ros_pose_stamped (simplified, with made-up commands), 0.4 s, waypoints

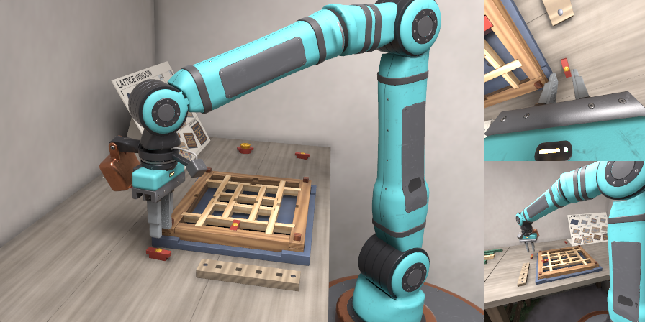R 587 317 865, 0 0 -100, 27 96 0, 28. Camera 398 1089 1264, 5 -95 -32, -100 -7 4
pose: {position: {x: 0.5869, y: 0.3167, z: 0.8653}, orientation: {x: -0.136, y: -0.991, z: 0.000, w: 0.002}}
gripper: {position: 0.0279}

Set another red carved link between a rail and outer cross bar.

pose: {position: {x: 0.5910, y: 0.3192, z: 0.8148}, orientation: {x: -0.112, y: -0.994, z: 0.001, w: 0.000}}
